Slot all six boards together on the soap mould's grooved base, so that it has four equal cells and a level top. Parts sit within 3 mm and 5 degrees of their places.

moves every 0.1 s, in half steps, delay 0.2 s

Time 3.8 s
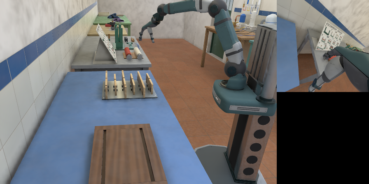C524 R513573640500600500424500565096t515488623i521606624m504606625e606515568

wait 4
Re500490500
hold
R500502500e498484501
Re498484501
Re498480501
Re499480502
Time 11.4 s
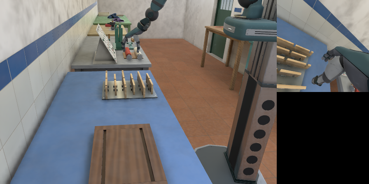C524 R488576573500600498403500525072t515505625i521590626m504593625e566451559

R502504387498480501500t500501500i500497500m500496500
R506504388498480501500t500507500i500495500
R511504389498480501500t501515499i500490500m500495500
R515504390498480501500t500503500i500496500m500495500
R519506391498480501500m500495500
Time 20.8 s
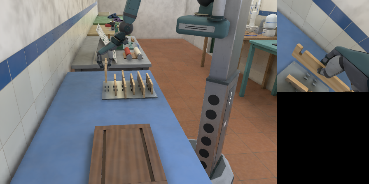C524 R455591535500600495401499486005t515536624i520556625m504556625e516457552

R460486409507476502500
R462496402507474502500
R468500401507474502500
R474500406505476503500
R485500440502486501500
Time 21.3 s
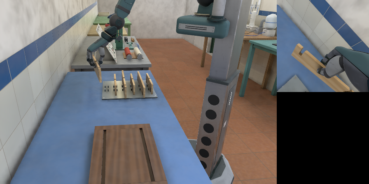C524 R446583514500600501406500467005t515536624i520556625m504556625e519456544

R495498476
hold
hold
B500500500
B496500495
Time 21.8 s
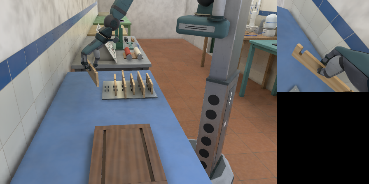C524 R443582504499600502409500459005t515536624i520556625m504556625e519461539

B490500486
B482501471
R501498502501500502500 B474501456
R499498504 B467502443
B461503432
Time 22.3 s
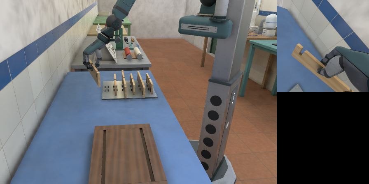C524 R446583506499600502408500462005t515536624i520556625m504556625e522461538

R501498504 B455504424
B450505420
B446506416
B443507413
B441507413
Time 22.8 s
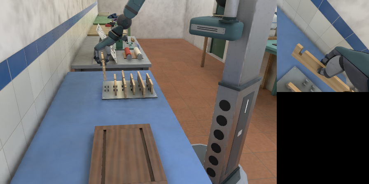C524 R454583526499600503402500481005t515536624i520556625m504556625e535460542

B441507415
B441507418
B442507421
B445506427
B449506434
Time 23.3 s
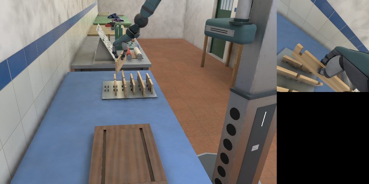C524 R474583553500600503401500512005t515536624i520556625m504556625e556460543

B454505440
B459505447
R500500500 B465504457
B471503467
R498500501 B479503478
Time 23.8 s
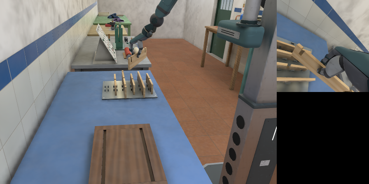C524 R498582570501600503408500539005t515536624i520556625m504556625e573460538

R498500501 B487503487
R498500501 B494502496
B495502503
B487502506
R502498499 B476502512
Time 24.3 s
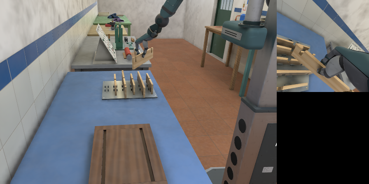C524 R504583570501600503411500545005t515536624i520556625m504556625e579461533

B465501524
R500496494i500489496m500494497 B455500535
B447499539
R501498498 B441499541
B436498543
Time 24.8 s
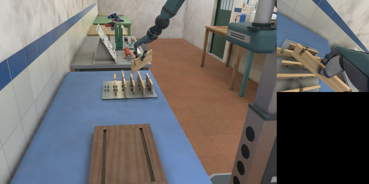C524 R502583548501600502409500542005t515536624i520556625m504556625e578461517

B433497544
B431496544
B431496541
B434496538
R501498502500500500500 B438496535
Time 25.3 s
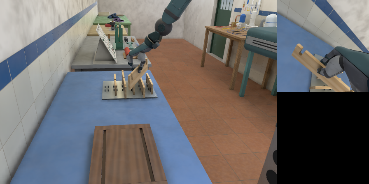C524 R498583494501600503405500530005t515536624i521556625m504556625e578460474

R501500502 B444496531
B451497525
B459497519
B469497514
R501500504 B480498508
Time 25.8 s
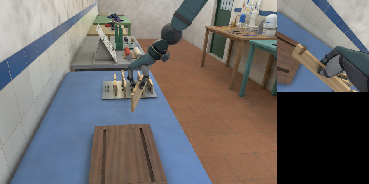C524 R501583447500600503402500519005t515536624i521556625m504556625e582461435

R499500504 B490498501
hold
hold
hold
hold
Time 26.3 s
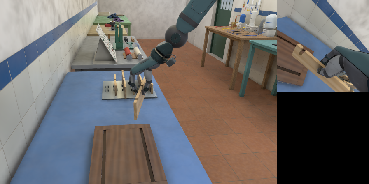C524 R503583437500600503401500517005t515536624i521556625m504556625e585461423

hold
hold
R503500458500492500500 B500500500
R506498415501484502500
R508498396501480502500
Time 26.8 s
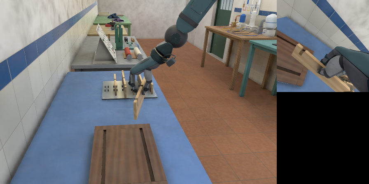C524 R503583437500600503401500517005t515536624i521556625m504556625e585461423

R511500397501480502500
R515500398501480502500
R518500400501482502500
R522510400501482502500
R522524409501482502500
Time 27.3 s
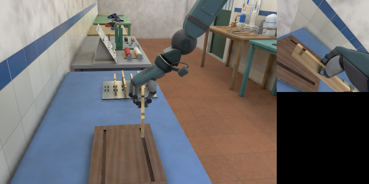C524 R505583410498600504400498498005t515536624i521556625m504556625e585458412

R518548437501488502500
R509566466
R504570484500498500500
R501562496
R499548498
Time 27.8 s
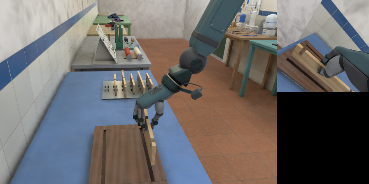C524 R509594393496600503401497487005t515536624i521556625m504556625e582464402

R500532500
R500516500
hold
hold
hold
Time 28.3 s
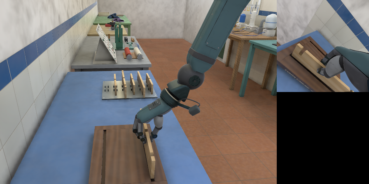C524 R509604393496600503401497487005t515536624i521556625m504556625e579473402

hold
R504500499
R505500496
R503502497
hold
R500506500
R500508500501500502500
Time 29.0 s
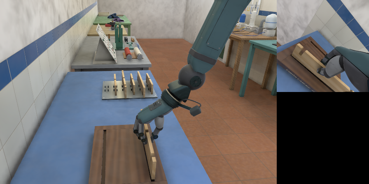C524 R509604392496600503401497487005t515536624i521556625m504556625e579473401

R500508500
R502508499
hold
hold
R501500502
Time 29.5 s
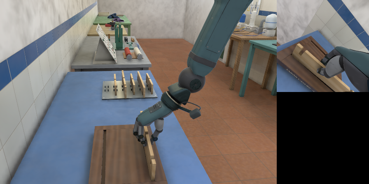C524 R509606392495600503401496487005t515536624i521556625m504556625e578475401

hold
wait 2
R501498498
R502500493499500498500
hold
R499502498
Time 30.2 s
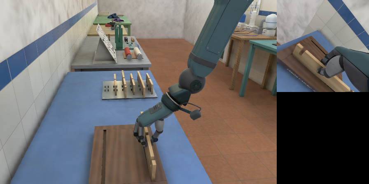C524 R509606392495600503401496487005t515536624i521556625m504556625e578475401

R500504500
R502508499
R502512499
R502514501
R502514501
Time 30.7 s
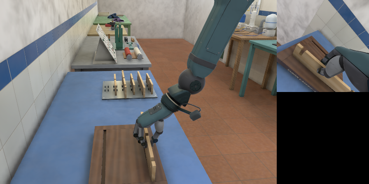C524 R509607391496600503401496487005t515536624i521556625m504556625e578476401

hold
hold
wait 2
R502504499
R502500499
R501498498501498502500
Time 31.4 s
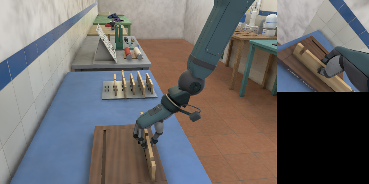C524 R509608391496600503401496487005t515536624i521556625m504556625e578477401

R499500498501498504500
R499500498
R499502498501500502500
R501504498
R502506499
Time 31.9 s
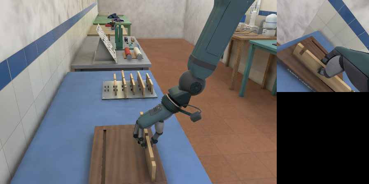C524 R509607391495600503401495486005t515536624i521556625m504556625e578477401

R501508498
R501508498
R501508498
R501508498
hold
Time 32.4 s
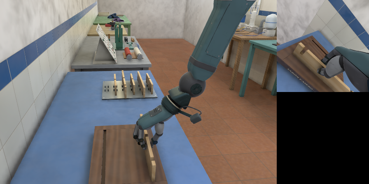C524 R509609391494600503401494486005t514536624i520556625m504556625e577478401

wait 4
Rt502508498i500494498m500497499
Rt501500500i500499500m500499500
Rt500498500i500502500m500502500
Rt500496500i500504500m500504500
R500502500t500496500i500505500m500505500
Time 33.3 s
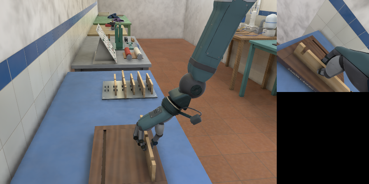C524 R509609391494600503401494486006t513535624i521556626m504556625e577478400

Rt500497500m500504500
Rt501499500i500504500m500503500
hold
R500490500t501497500i500504499m500504500
R500472500i500503500
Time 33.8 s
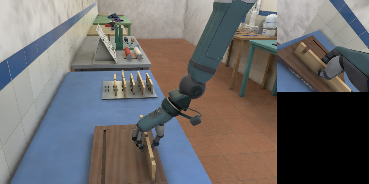C524 R509610391494600503401495486017t514531624i521562626m504562625e577479400

R500458500t501497500
R502452499
R500446500
R499440498
R499434490502496499500
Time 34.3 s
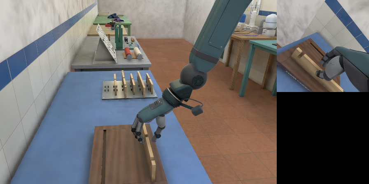C524 R509602391494600503401494486023t515528624i521566626m504566625e579472401

R498428478504490499500
R494438462508484498500
R490458443512476499500
R491480430514470498500
R494492425514470498500
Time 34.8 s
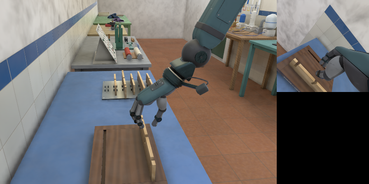C524 R508584385494600507403496477023t515528624i521566626m504566625e585459399

R496498441510476499500
R500500469
hold
R499500498500500500500
R500500500
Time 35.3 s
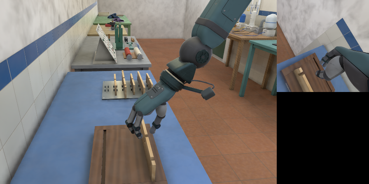C524 R507582372493599514409499458023t515528624i521566626m504566625e586459391

hold
B502500499
B508500497
B516500494
B526500491
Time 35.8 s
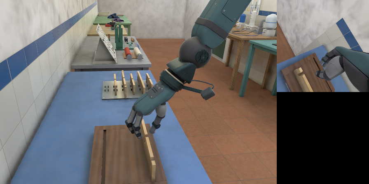C524 R506582372493599515409500458023t515528624i521566626m504566625e586459392

B534500489
B542500486
B549499483
B555499480
B560499480
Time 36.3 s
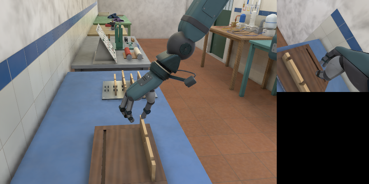C524 R500583395493599515408500462023t515528624i521566626m504566625e581459408

B564499479
B568499476
R501500502 B571498475
B572498474
B571498476
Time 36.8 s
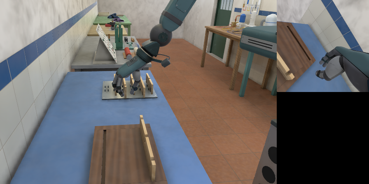C524 R489583440495599515405500470023t515528624i521566626m504566625e571459446

B571498477
B569499477
B564499478
B560499478
B555499480
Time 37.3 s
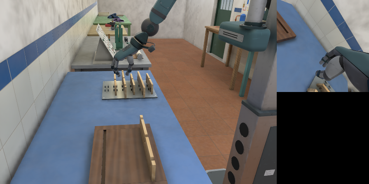C524 R482583492496599516402500478023t515528624i521566626m504566625e564459490

B549499483
B542499485
R501498498 B535499488
B526499492
B517500495
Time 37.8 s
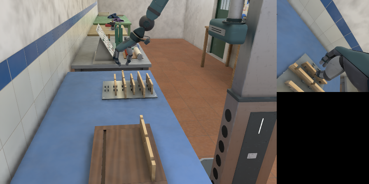C524 R480583530497599516401500485023t515528624i521566626m504566625e562459524

B508500498
hold
hold
R500500500
hold
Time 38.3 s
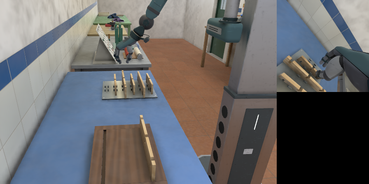C524 R480582537497599516401500486023t515528624i521566626m504566625e562459533

hold
hold
R501534502
R502570506
R502586508
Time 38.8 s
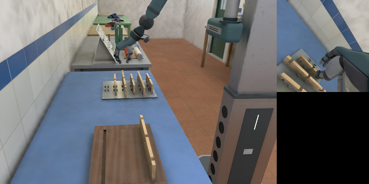C524 R480583537497599516401499486023t515528624i521566626m504566625e562459533

R502576508
R503546503
R501516502
R500502500
hold
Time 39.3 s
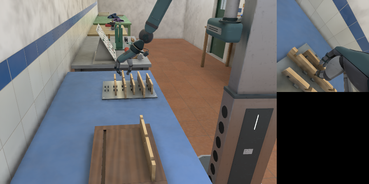C524 R480600539498599516401500487023t515528624i521566626m504566625e556473534

hold
hold
R501526498
R503552495
R501560496
R499548498
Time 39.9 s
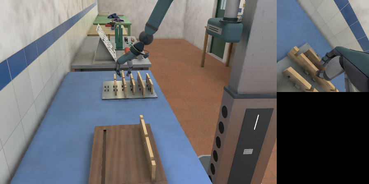C524 R481604539497599516401500487023t515528624i521566626m504566625e556475534

R502528499
hold
hold
Rt500504500i500494499m501496500
hold
Rt500504500i501495500m500496500
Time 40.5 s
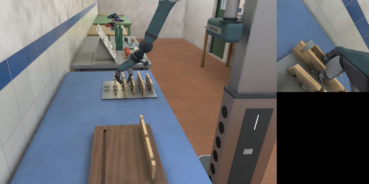C524 R481613538497599516401500487023t515528624i521566626m504566625e553484534

Rt500503500i500496500m500496500
Rt500503500i500496500m500496500
Rt500503500i500495500m500495500
Rt500503500i500496500m500495500
Rt500504500i500501500m500495500
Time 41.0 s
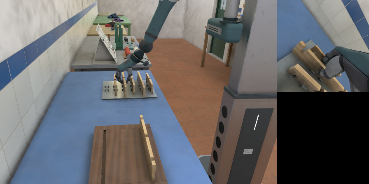C524 R481613538497599516401500487012t515532624i521559625m504560625e553484534

Rt500501500i500499500m500500499
Rt501506498i500495498m500499499
Rt501513496i499490497m500496498
Rt502517494i499489496m500494498
hold
Ri500488495m500494497
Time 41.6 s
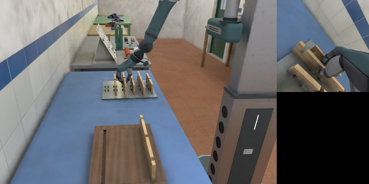C524 R481613538497599516401500487006t515535624i521556625m504557625e553484534

hold
hold
R501478502
R501456502
R502442499
R502436499
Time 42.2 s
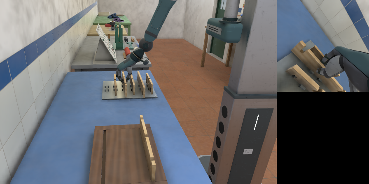C524 R480610538497599516401499487005t516535624i522555625m504556625e554482534

R500428500
R497422503
R487418512502500499500
R474422526504500499500
R451448549506500500500
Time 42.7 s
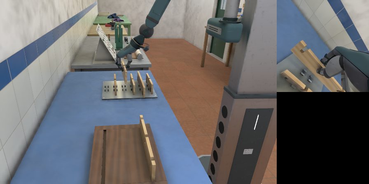C524 R480591539497599516401499487005t516535624i522555625m503556625e558467534

R434480570508500500500
R427498582508502500500
R433500579509502502500
R460500551
R487498520
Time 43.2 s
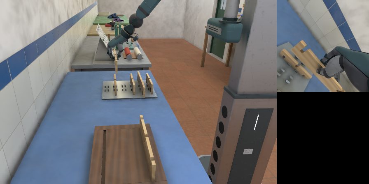C524 R465583555498598522401501487005t516535624i522555625m503556625e558468539

hold
hold
hold
B497500500
B491500500
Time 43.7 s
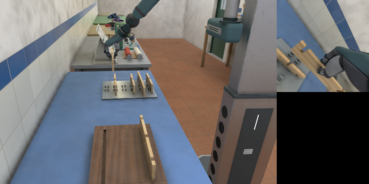C524 R462582559497597524401500487005t516535624i522555625m503556625e557473542

B484500500
Rt500517494i498489496 B477500500
B471500500
B465500499
B460500499
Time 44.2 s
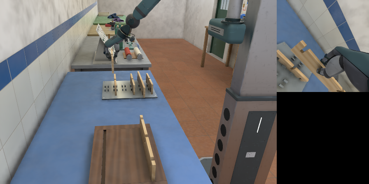C524 R462583553497597524401500487005t516535624i522555625m503556625e558473536

B454500499
B449500500
B444500500
B441500500
B436500499
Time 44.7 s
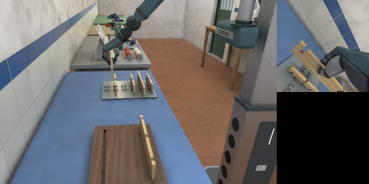C524 R464583531497597524401500488005t515535624i522555625m503556625e559473513

B433500499
B431500499
B428500499
B426500499
B426500500
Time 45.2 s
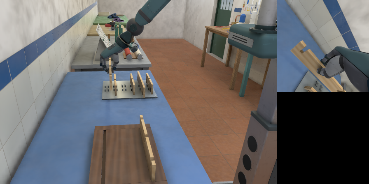C524 R467583493497597524401500488005t515535624i522555625m503556625e562473480

B426500500
B426500499
B426500499
B427500499
B430500500
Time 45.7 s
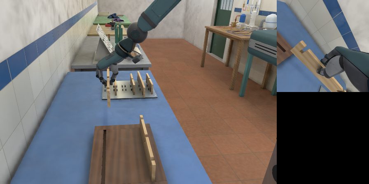C524 R470583454497597524401500488005t515535624i522555625m503556625e565473440

R501500502 B432500500
B436500500
B439500499
B443500499
B448500499
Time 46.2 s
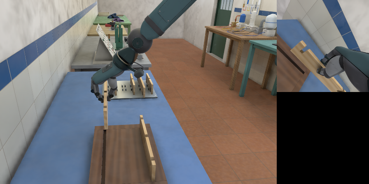C524 R472583421497597524401500488005t515535624i522555625m503556625e567473403

B453500500
B458500500
B464500500
B470500500
B476500500
